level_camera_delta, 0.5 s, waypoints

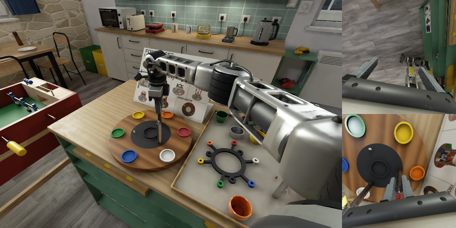R -52 399 559, -1 100 0, 15 0 99, 17. L -436 220 -33, 0 100 0, 82 0 57, 110. Base. Head -34 37. Camera 506, 0 61 80, 100 0 0

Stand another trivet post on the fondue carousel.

R501502500499619500483 L500500500 B500500500
